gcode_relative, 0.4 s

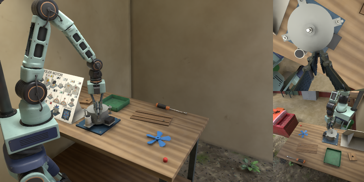R 361 28 128, 0 0 -100, 93 -38 0, 9. Base. Camera -111 -1040 742, 52 76 -39, 82 -57 0

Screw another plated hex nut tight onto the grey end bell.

G91 G1 X-0.1 Y0.1 Z1.0 A0.0 B0.0 C-0.2 S21.5
